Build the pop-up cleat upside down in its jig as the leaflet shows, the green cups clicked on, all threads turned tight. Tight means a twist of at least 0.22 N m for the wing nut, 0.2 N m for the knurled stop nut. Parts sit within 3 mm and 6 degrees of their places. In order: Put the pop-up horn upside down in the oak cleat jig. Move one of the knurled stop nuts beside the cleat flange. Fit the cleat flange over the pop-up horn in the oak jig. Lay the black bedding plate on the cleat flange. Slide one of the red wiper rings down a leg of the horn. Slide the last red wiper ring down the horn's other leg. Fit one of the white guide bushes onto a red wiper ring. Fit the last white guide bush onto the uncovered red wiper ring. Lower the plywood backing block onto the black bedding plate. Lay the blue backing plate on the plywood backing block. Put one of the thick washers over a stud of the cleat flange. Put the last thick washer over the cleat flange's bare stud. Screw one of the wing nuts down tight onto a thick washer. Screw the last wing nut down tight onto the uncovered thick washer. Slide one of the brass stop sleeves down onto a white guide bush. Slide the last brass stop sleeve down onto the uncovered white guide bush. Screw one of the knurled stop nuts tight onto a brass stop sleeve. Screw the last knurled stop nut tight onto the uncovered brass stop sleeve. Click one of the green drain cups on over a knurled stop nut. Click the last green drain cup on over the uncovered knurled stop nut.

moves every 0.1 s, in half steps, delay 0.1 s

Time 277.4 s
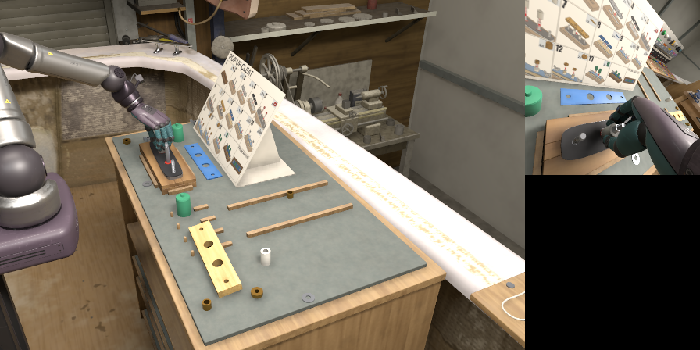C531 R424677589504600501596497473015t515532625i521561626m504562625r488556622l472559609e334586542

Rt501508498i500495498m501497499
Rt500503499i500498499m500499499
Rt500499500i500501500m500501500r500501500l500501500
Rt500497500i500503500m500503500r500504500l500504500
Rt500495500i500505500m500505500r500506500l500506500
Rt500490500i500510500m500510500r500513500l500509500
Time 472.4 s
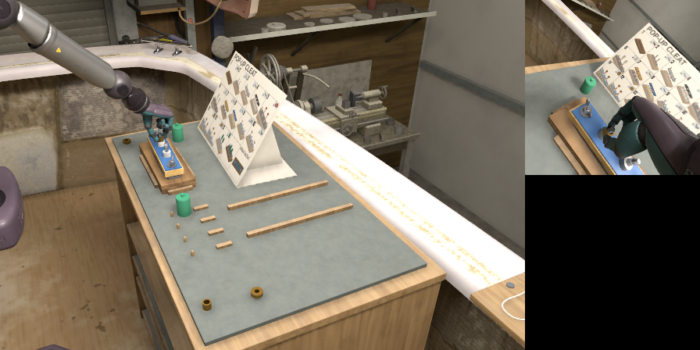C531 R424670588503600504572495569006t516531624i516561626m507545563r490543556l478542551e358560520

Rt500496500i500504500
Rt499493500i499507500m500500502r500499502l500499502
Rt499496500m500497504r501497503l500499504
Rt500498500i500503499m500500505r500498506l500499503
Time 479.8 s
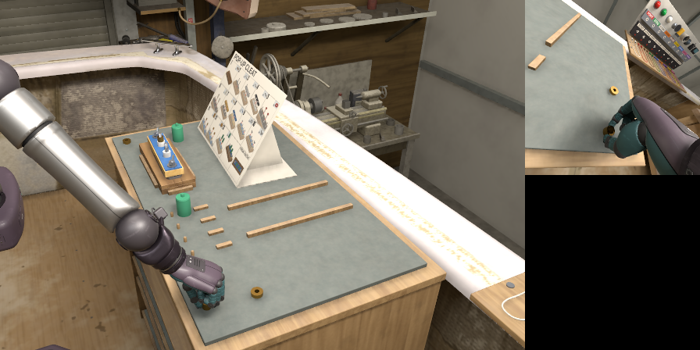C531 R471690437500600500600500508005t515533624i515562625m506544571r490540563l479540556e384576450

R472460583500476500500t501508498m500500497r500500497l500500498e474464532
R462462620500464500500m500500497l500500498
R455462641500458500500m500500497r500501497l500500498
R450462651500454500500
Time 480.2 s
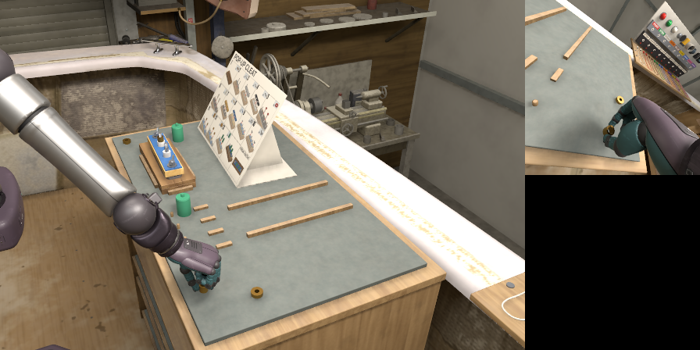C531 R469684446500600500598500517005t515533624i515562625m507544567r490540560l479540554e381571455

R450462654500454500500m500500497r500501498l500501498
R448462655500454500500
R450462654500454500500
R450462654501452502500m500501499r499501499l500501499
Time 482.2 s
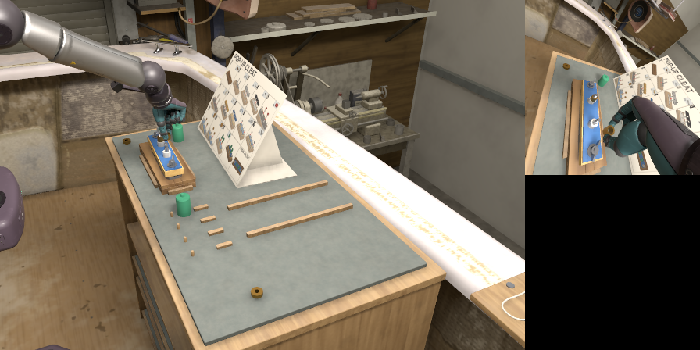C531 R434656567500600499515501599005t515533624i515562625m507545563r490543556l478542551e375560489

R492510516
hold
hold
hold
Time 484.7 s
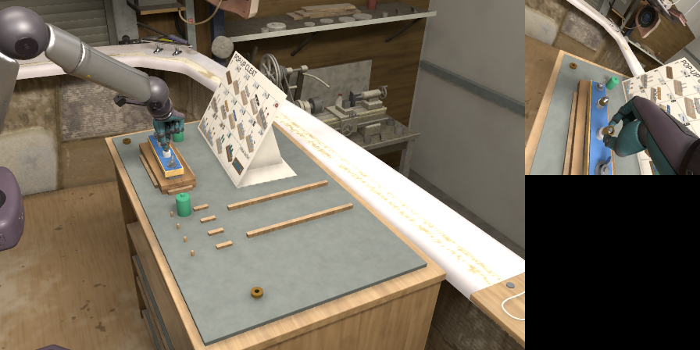C531 R432668572499600501510499600005t515533624i515562625m507545563r490543556l478542551e384566490

hold
hold
hold
Rt500506498i501493498
Rt500502499i500498499
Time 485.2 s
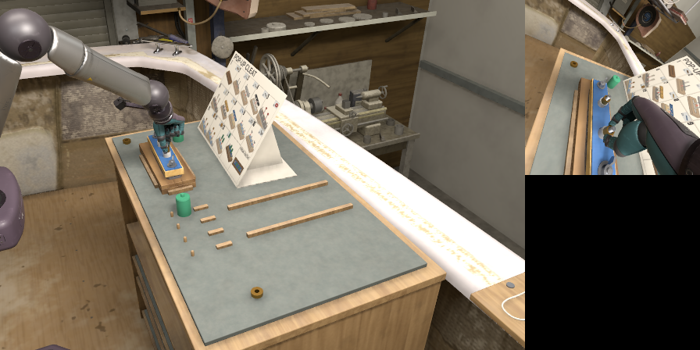C531 R431670572499600501510499600005t515533624i515562625m507545563r490543556l478542551e385567490

Rt500499500i500501500
Rt500497500i500503500
Rt500495500i500505500
Rt500493500i500505500m500498503r500498504l500498504
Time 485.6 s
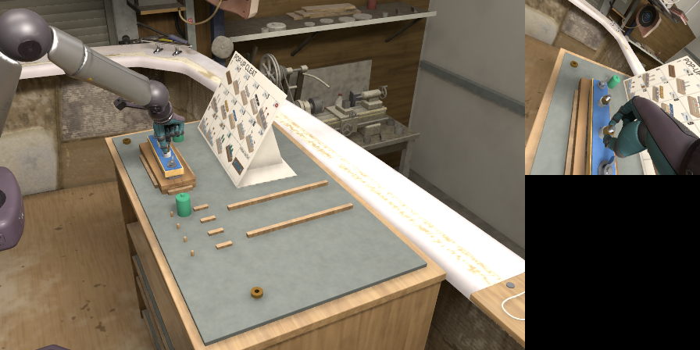C531 R431671572499600501510499600008t515532624i515565625m507545563r490543556l478542551e385567490

Rt500495500i500502500m500498507l500499503
Rm500499509r500498507l501498505
Rr500500504l501499503
Rm499501504r500500504
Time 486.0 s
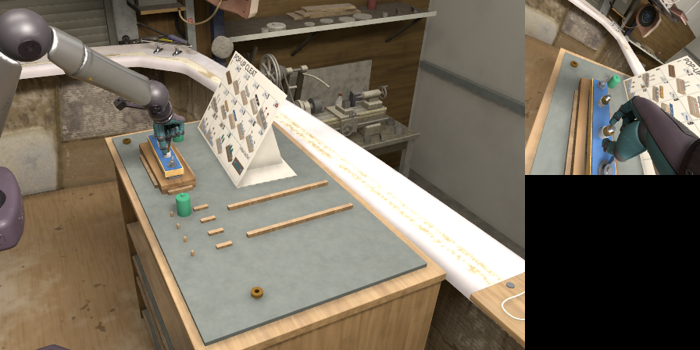C531 R431671572499600501510499600015t515526624i515569625m507543568r490541559l478540554e385567490

R499496498l500500502
R499480498r500500502
R499462498m500500501r500500502l500500502
R499444498499500498500
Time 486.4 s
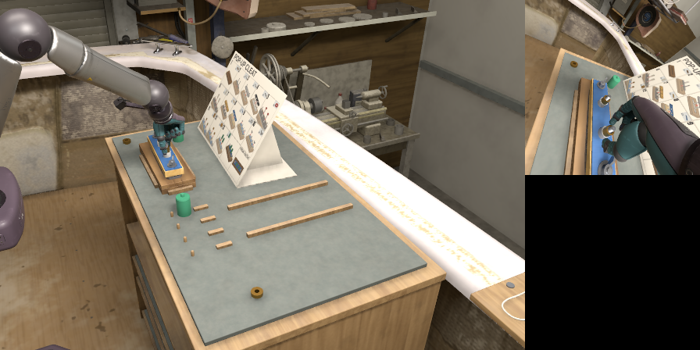C531 R431670572499600501510499600015t515525624i515568625m506543573r490541564l478539558e385567490

R499440498498500497500r500499501l501500501
R497454500l501500501
hold
R499488498
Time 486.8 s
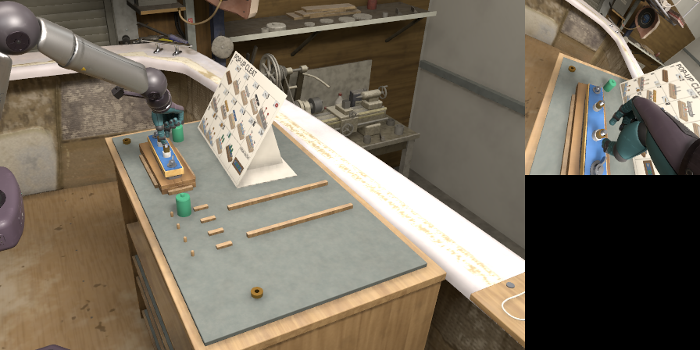C531 R431662572500600500509500600015t515525624i515568625m506543574r490540566l479539559e380563490

hold
hold
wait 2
Rt500496501i500505501m500500504
Rt500485502i500515502m499504521
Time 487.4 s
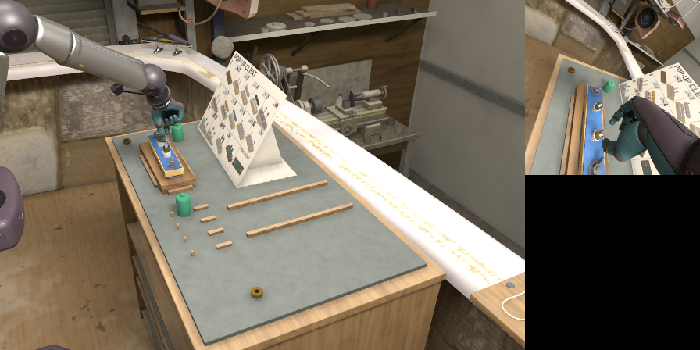C531 R431660572500600500509500600015t515525624i515568625m506543574r490540566l479539559e379563491

Rt500472501i503527501m498525542
Rt500469498i506529498m498550544
Rt501478497i505519497m500556527
Ri505510498m502535507
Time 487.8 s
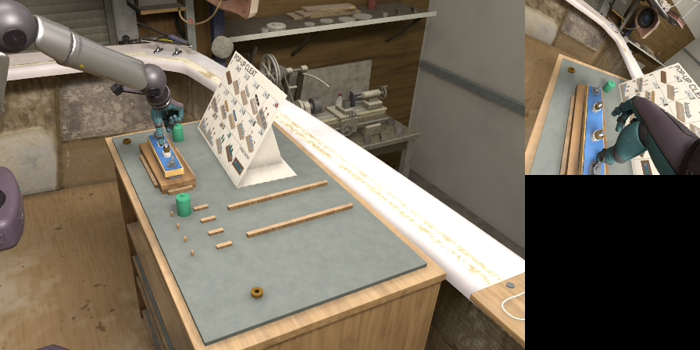C531 R431660572500600500509500600068t515499626i518596627m504567618r490540566l479539559e379563491

Rt500496499m502517500
Rm501506499
R501496494500502500500t500505501i501494501m501494500
R509488481500506500500t500511502i501488501m500489500
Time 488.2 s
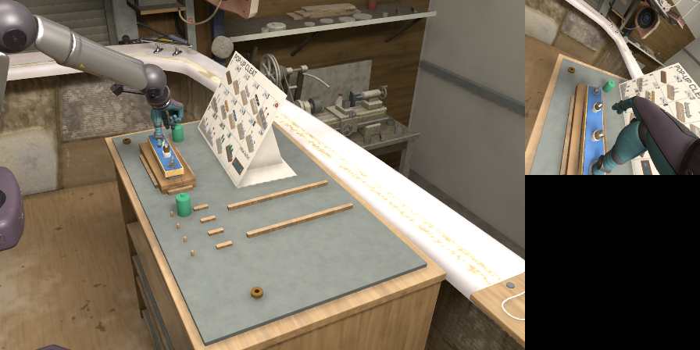C531 R431660572500600500509500600096t515488623i523605625m506605626r490540566l479539559e379563491

R520478460500510500500t500513501m500488500
R540484423500520500500t500512500i500494499m500489500
R558498390500530500500t500509500i500493499m500488500
R570514363500538500500t500510500i500491500m500488500
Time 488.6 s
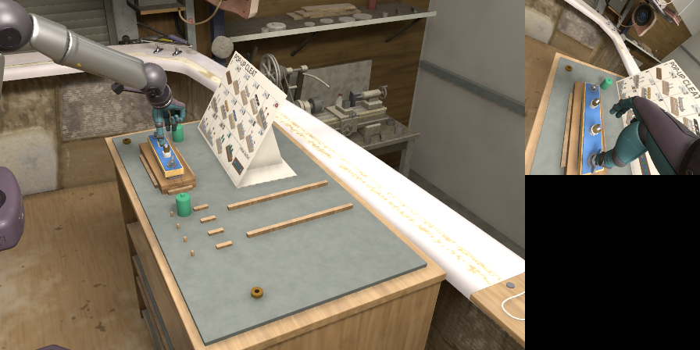C531 R434658567500600500514500599074t515502625i524592626m506591626r490540566l479539559e377561489

R575520352500540500500t500511500i500490500m500488500
R577522348500542500500t500509500i500489500m500488500
R579522347500542500500t500509500i500489500m500495500
R580524346500542500500t500508500i500494500m500496500
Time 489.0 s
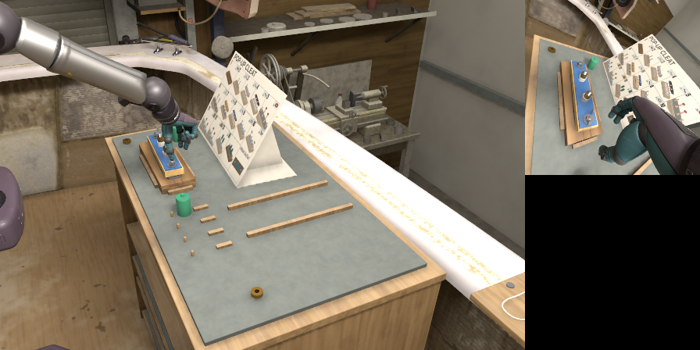C531 R445661545500600500534500594048t515515625i524579626m506575626r490540566l479539559e375561481

R580522346500542500500t500503500i500496500e512510466
R580524346500542500500t500500499i500497499
R579522347499542498500t500501500i500498500
R580522349499542498500
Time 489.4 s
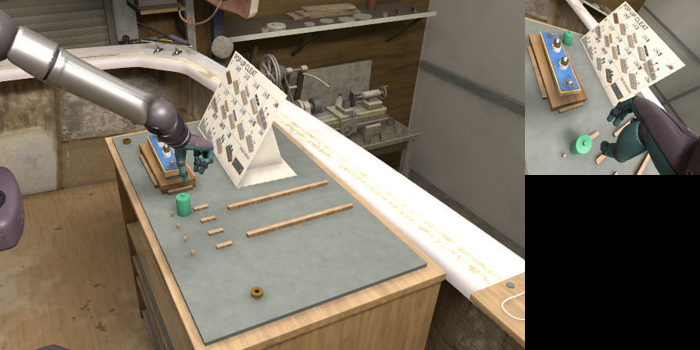C531 R458665521500600501555500584036t515520625i524572626m506572626r490540566l479539559e377562475

R579524347499542498500
R580522349500542500500
R579524347500542500500
R580522349500542500500
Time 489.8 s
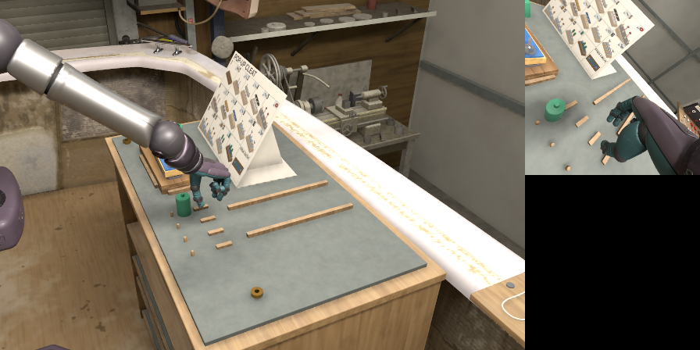C531 R469668500500600500571500571034t515522625i524571626m506571626r490540566l479539559e381566469

R579522347499542498500
R579522347497544500500
R577522348497542500500
R577522351499542498500
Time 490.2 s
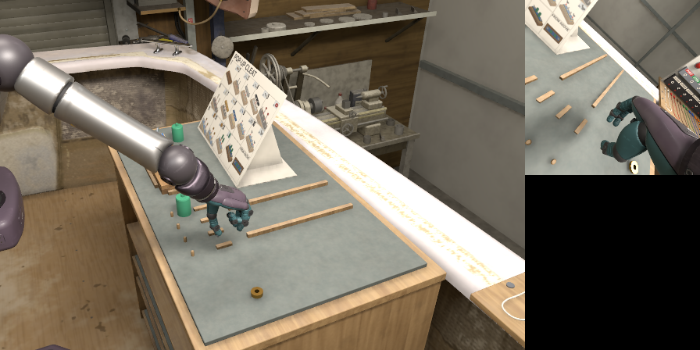C531 R483672473500600501586500550034t515522625i524571626m506571626r490540566l479539559e387572463

R574524358499540498500
R560532386499532498500
R542538419500524500500
R522532456
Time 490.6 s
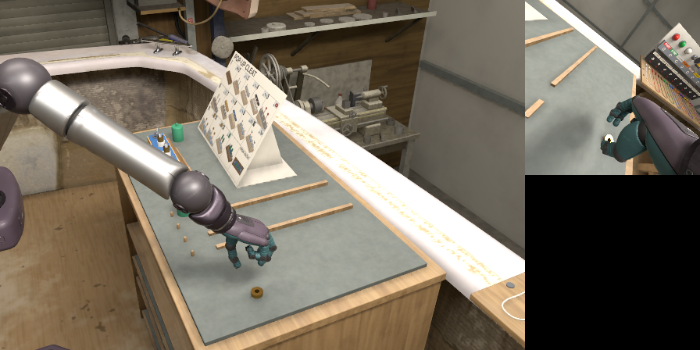C531 R495676451500600500595500531034t515522625i524571626m506571626r490540566l479539559e395582459

R509518478
R501506492499502498500
hold
hold
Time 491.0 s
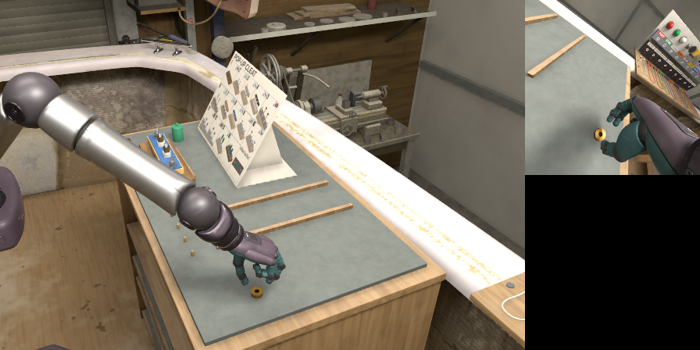C531 R498680445500600500597500525034t515522625i524571626m506571626r490540566l479539559e398586457

R497498502
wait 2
R498496504
R496496505
hold
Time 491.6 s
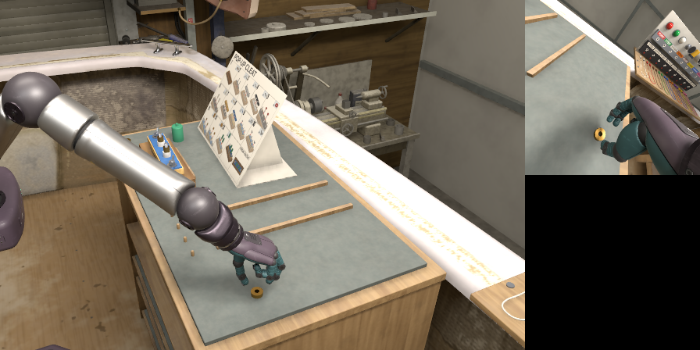C531 R498680445500600500597500525034t515522625i524571626m506571626r490540566l479539559e398586457

hold
hold
hold
R497514502
R497532502
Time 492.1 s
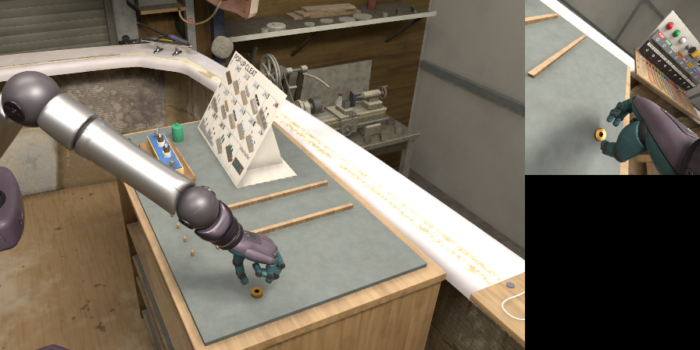C531 R498680445500600500597500525034t515522625i524571626m506571626r490540566l479539559e398586458

R497546502
R497548500
R497540500
R497530500
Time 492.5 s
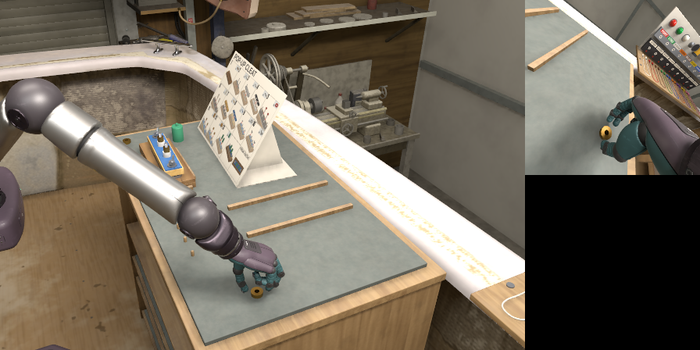C531 R498687446500600500597500525034t515522625i524571626m506571626r490540566l479539559e399589456

hold
hold
hold
hold
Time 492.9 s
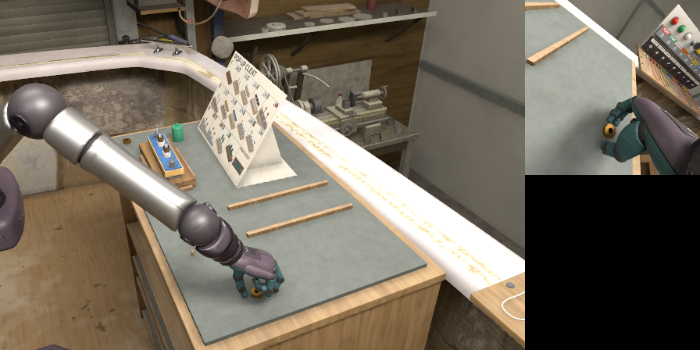C531 R498690445500600500597500525034t515522625i524571626m506571626r490540566l479539559e400591455

hold
hold
R498498501
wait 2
R497500500t500506500i500493500m500494500
hold
Rt500506500i500493500m500494500
Rt500506500i500493500m500494500
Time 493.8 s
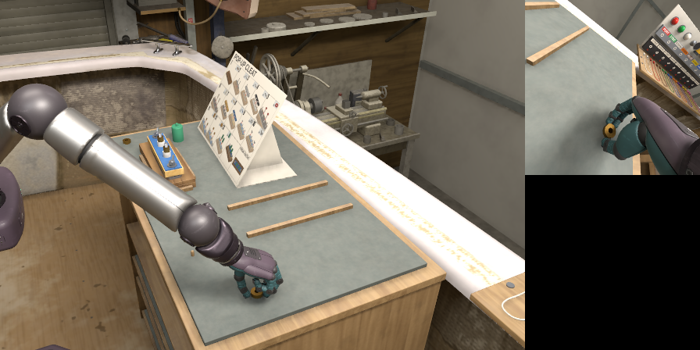C531 R498690445500600500597500525025t515526625i524566626m506567626r490540566l479539559e400591455

R498498501t499506499i500495499m500494499
Rt500503499m500498499
Rt500508498i499496499m500498499r500500499
Rt501513496i499494498m500496498r500500497l500500498
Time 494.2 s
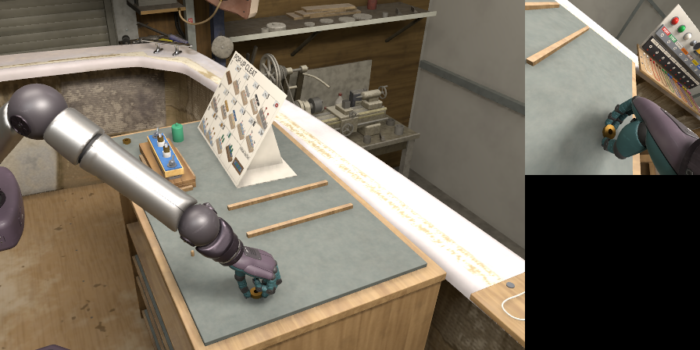C531 R498690445500600500597500525020t515527625i524562626m506563626r490540566l479539559e400591455

Rt501515496i499493498m500494498
Rr500500497l501500497
R498490501t502513497r500500497
R498476501i498493498r500500497l501501498
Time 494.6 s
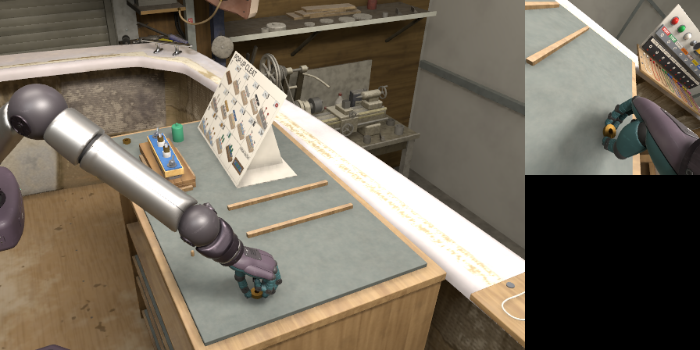C531 R498690445500600500597500525019t515529624i524562626m507563626r490540563l479539557e400591455

R489460516500494500500m499493497r500500497l500500498
R475446541500482500500
R459444575500466500500r500501497l500500498
R443450607500450500500e464450512
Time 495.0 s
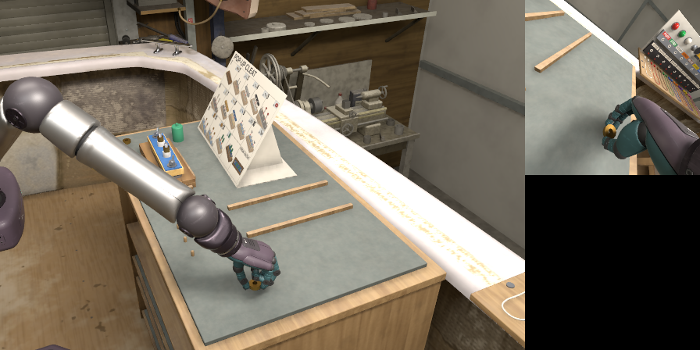C531 R497686447500600500596500528019t515529625i524562626m506563625r490540560l479539554e399588456

R432460627500438500500e464454512
R426466639500434500500m500494498r500501498l500501498
R424468643500432500500
R423470644500432500500
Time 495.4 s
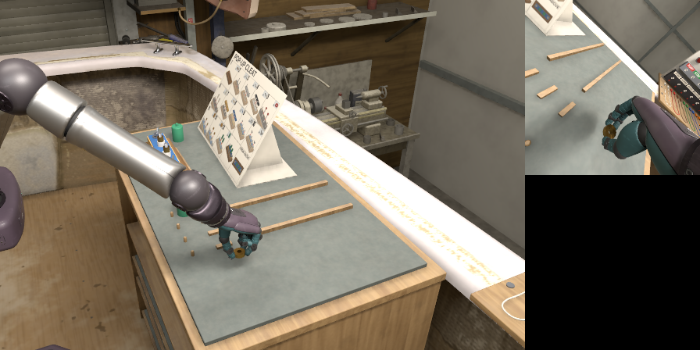C531 R487679468500600500581500558019t515529625i524562626m506563625r490541557l479540552e393580458

R423470644500430500500r499502499l500501499
R423470644501430502500
R423470644501430502500
R423470644501432502500
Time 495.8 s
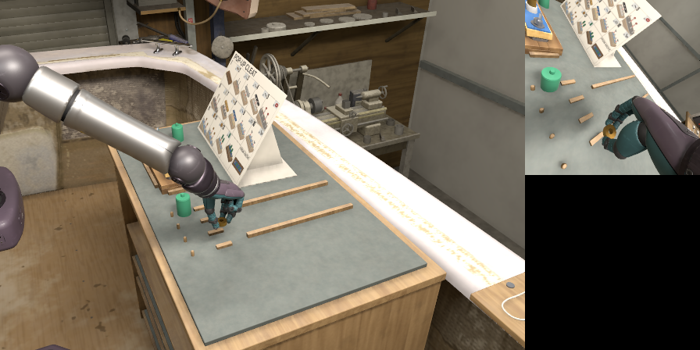C531 R477675488500600499558500581019t515529625i524562626m506563625r490543556l478542551e389575461

R423470642503432500500
R423470642502432499500
R423470642500432500500
R422470643500430500500
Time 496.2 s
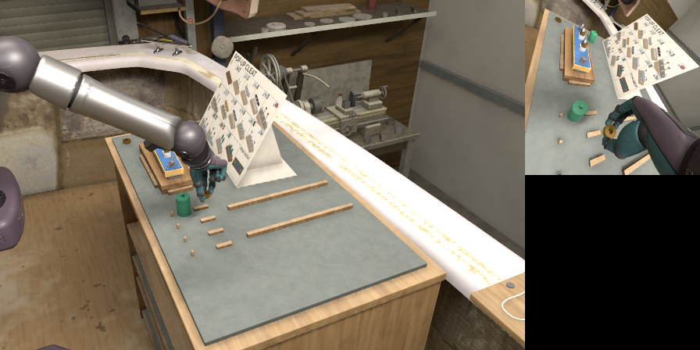C531 R464670513500600500520500598019t515529625i524562626m506563625r490543556l478542551e388573465

R423470644501430502500
R424470643501432502500
R424470643501432502500
R423472642500432500500
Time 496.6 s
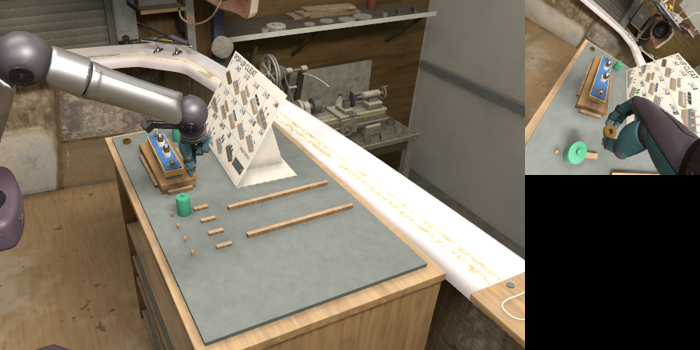C531 R454666533500600500487500599019t515529625i524562626m506563625r490543556l478542551e391573473

R423470642500432500500
R423470642500432500500
R425470640500432500500e529528593
R423470642501432502500e528534601
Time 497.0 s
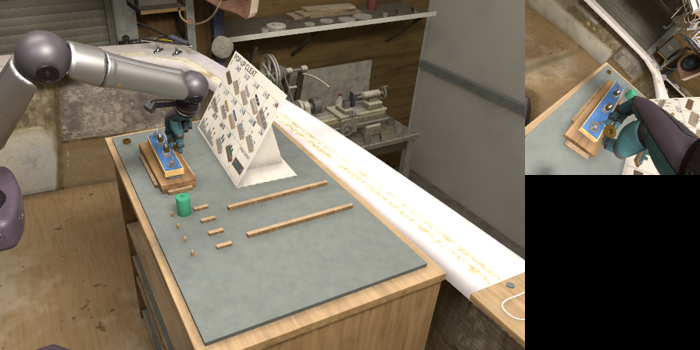C531 R442661556500600500452500588019t515529625i524562626m506563625r490543556l478542551e395575483

R425472640501432502500
R425472638500434500500
R435484618500444500500
R450502587502458499500
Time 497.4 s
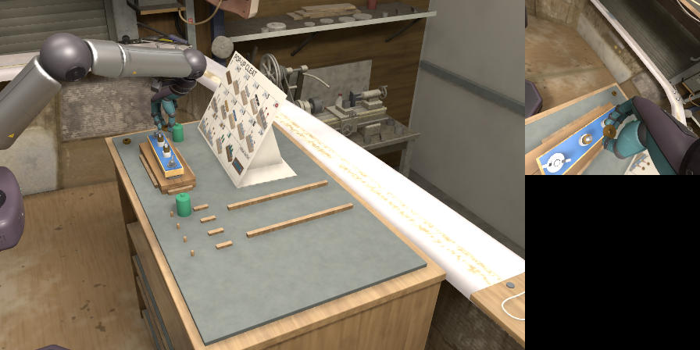C531 R430657581500600500420500561019t515529625i524562626m506563625r490543556l478542551e399581500

R470516550500474500500
hold
R495508506
hold
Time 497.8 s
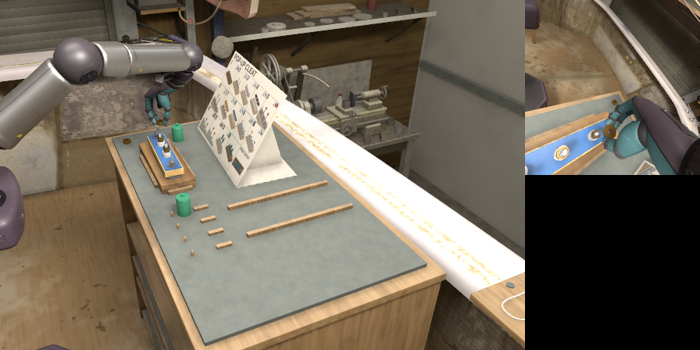C531 R425658590500600499412500548019t515529625i524562626m506563625r490543556l478542551e401586510

Rt500513497
hold
hold
hold
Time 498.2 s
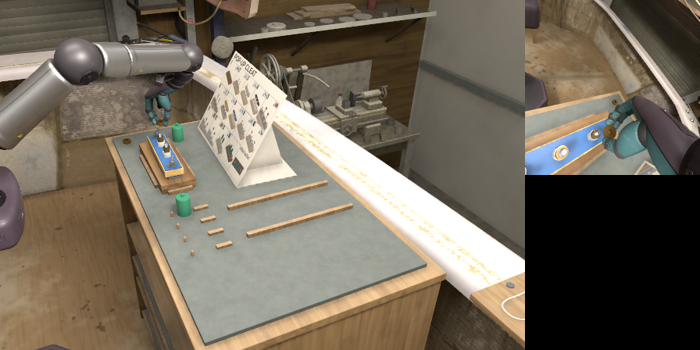C531 R425659590500600499412500548019t515529625i524562626m506563626r490543556l478542551e401587511

hold
R498498494
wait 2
R499498496
hold
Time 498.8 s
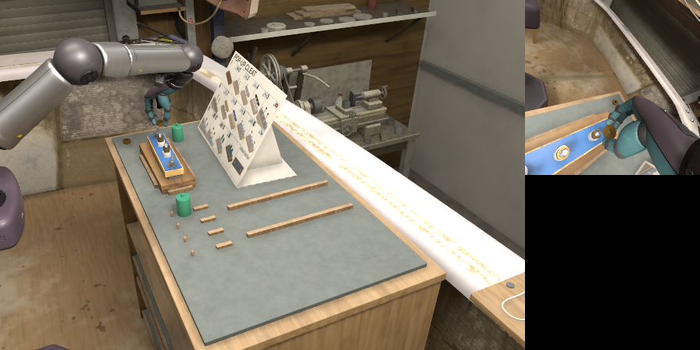C531 R425659590500600499412500548019t514529625i524562626m506563626r490543556l478542551e401587510

Rt502513496
hold
hold
R496508491502500499500
R492518486
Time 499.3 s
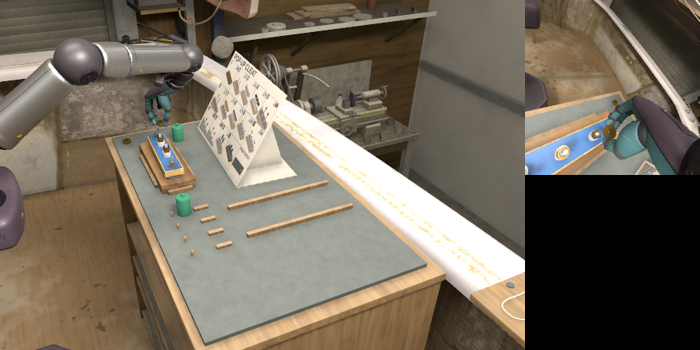C531 R425659590500600499412500548018t515529624i524562626m506563626r490543556l478542551e401587510

R492526486500500497500
R494528489
R496526495
R498524497
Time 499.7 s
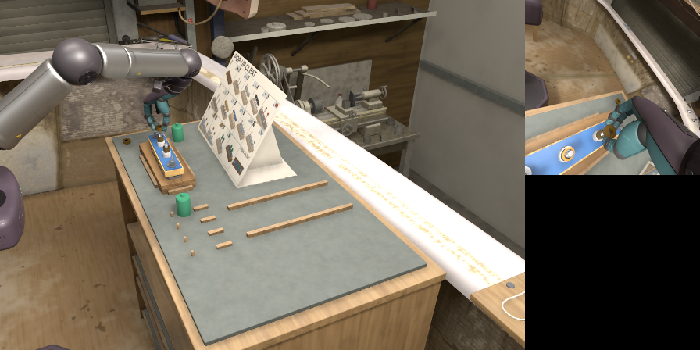C531 R424663588501600500412501548018t515529624i524562626m506563626r490543556l478542551e401586509

R498516497
hold
hold
hold
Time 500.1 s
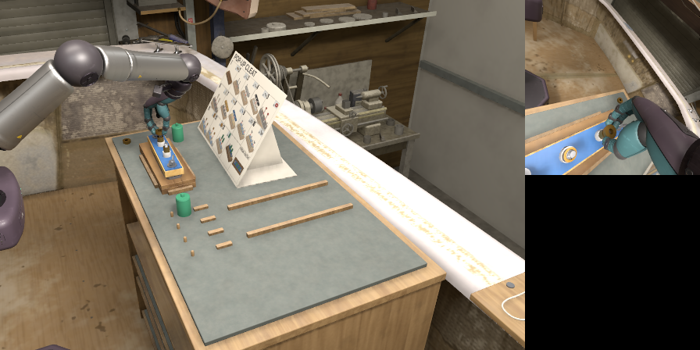C531 R424665588501600500412501548018t515529624i524562626m506563626r490543556l478542551e402587509

hold
hold
R500498497500512500500
R499500498500526500500
R499500498500552500500
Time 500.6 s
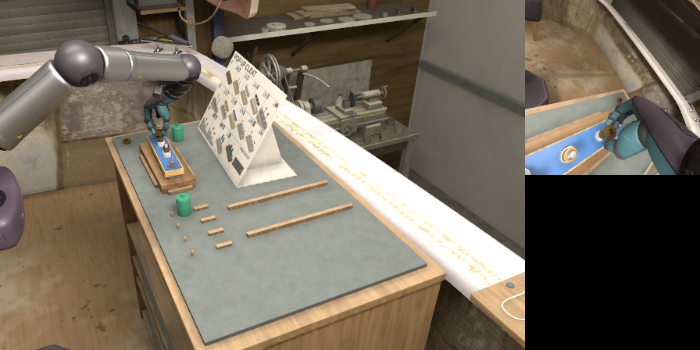C531 R424666588501600500413501549018t515529624i524562626m506563626r490543556l478542551e402587509

R499498498500578500500
R499498498500604500500
R499498498500622500500
R500500497500634500500
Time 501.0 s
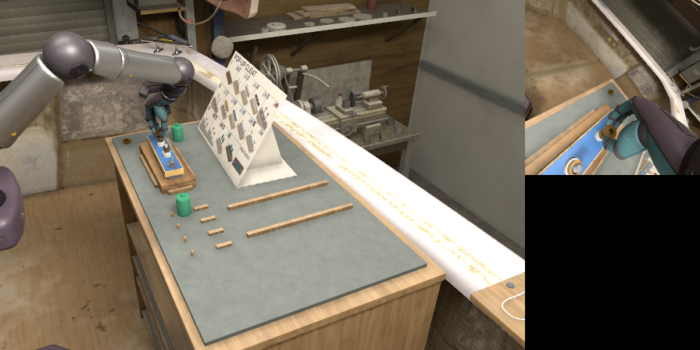C531 R424666589501600499429501571018t515529624i524561626m506563626r490543556l478542551e398580503

R500500497502638499500
R502500496502634499500
R501500494500626497500t503513497
R501500494500614497500
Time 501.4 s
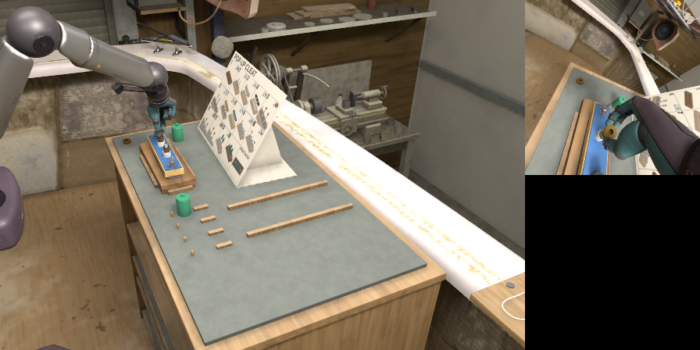C531 R424666589499600498502502600018t514529624i524561626m506563625r490543556l478542551e383567501

R501500494500602497500
R499500496502592499500e383478587
R499500496500588500500e385492590
R499500496500586500500e387504593
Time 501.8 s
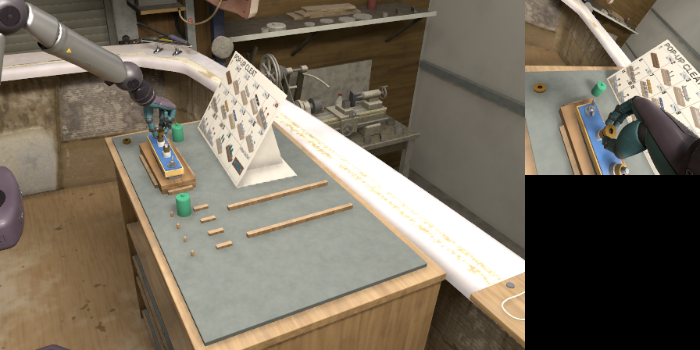C531 R424666589499600499557501582018t516529624i524562626m506563625r490543556l478542551e365559513

R499500496499588498500e389516595
R499500496498590497500
R499500496496604498500e388546610
R499500496496620498500
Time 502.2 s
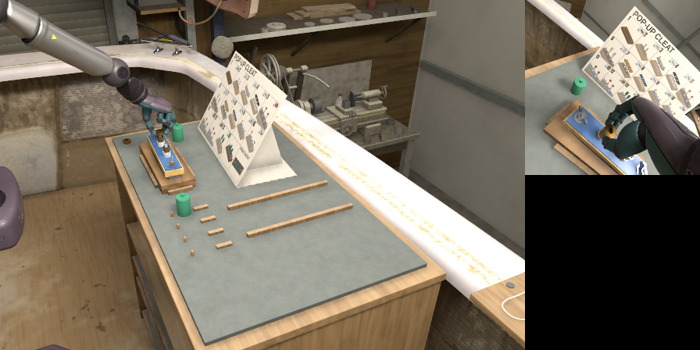C531 R424666589498600501588502547018t516529624i524562626m506563625r490543556l478542551e348560527

R499498496496634498500
R499498496496640498500t500512497
R499498496496642498500
R498498497496640498500
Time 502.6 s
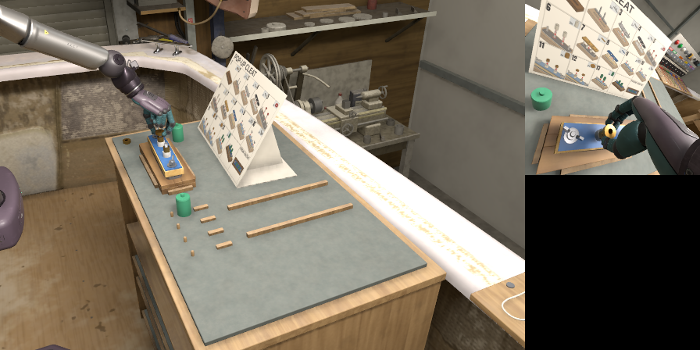C531 R424666589498600501600503492018t517529625i524562626m506562625r490543556l478542551e334571545

R496500495496622498500
R495500496496600501500
R495500496496564501500
hold
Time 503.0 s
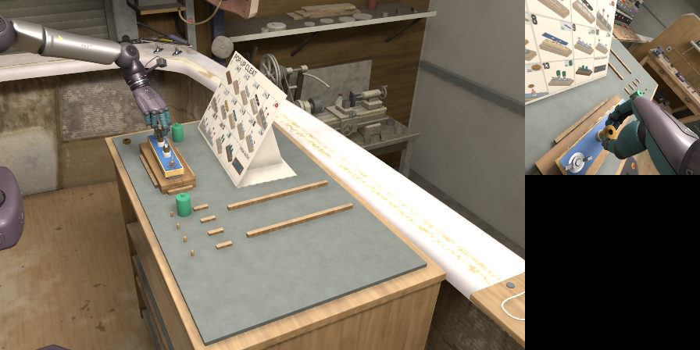C531 R424666589500600502565502424018t515528625i524561626m506562625r490543556l478542551e336585558

R495500496498514501500
hold
hold
hold
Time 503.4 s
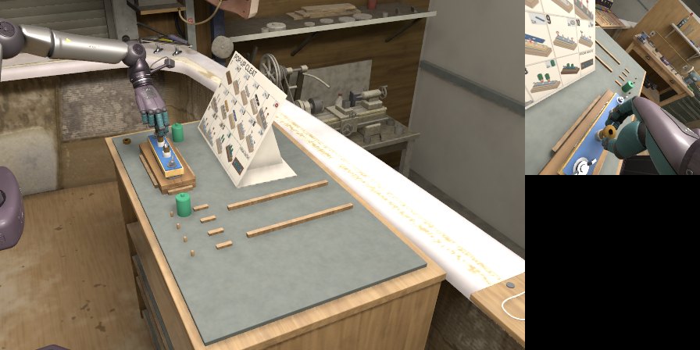C531 R424666588500600501552501415018t515528625i524561626m506562625r490543556l478542551e338588560

R498500497498496501500t500510498i500496499m500496499
R498500497500490500500t500503499i500499499m500499499
R498500497500480500500t500499500i500501500m500501500
R499500498500470500500t500497500i499503500m500503500
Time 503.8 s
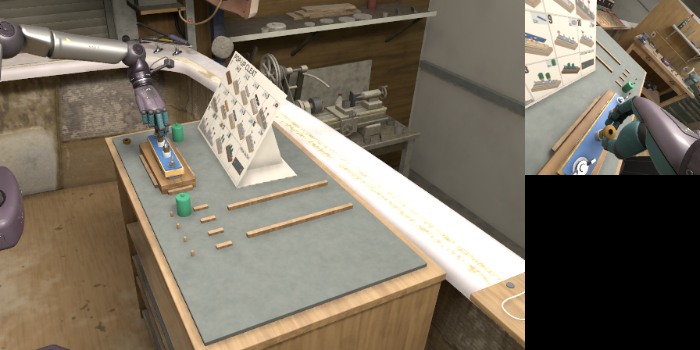C531 R424666588499600501554501416020t516527625i524561625m506563625r490543556l478542551e338588560

R500498497501446502500t500495500i499505500m500505500
R500498497504422505500t499495500i500509500m500507500r500498504l500499504
R500498497506396508500t499498500i500506500m500505500r500499504l500499503
R500498497506376508500t500501500m500502500r500498507l501498505
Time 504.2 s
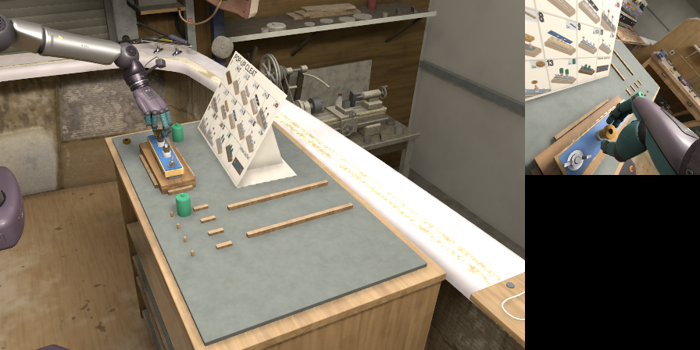C531 R424666588497600501577503436032t515522625i523569626m506569625r490542558l478541553e335583556

R499498498504362509500r500499504l500500503
R500498500503358508500r500501503l500501503
R500498500502364509500r500500502l500500502
R500496500500372507500r500500502
